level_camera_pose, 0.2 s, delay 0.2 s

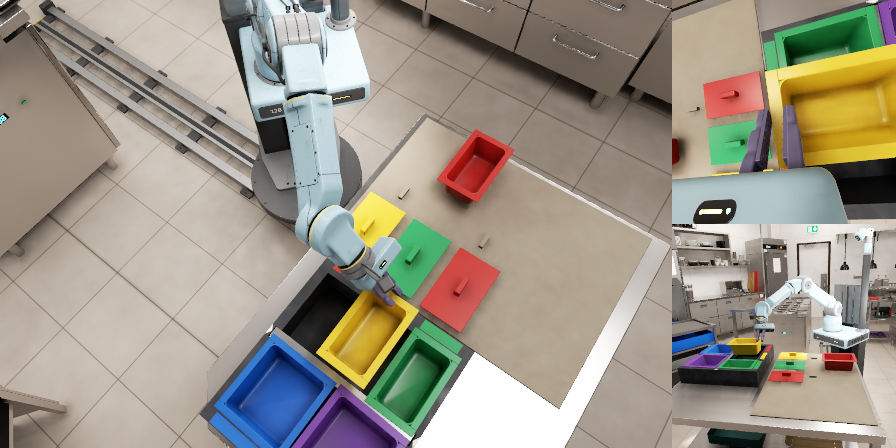R 49 903 297, 57 70 -43, -61 1 -79, 14. Camera 1081, -5 89 45, 100 6 0
R512726324557570457439501421014

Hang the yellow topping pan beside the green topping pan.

R511740323558570457440501420000
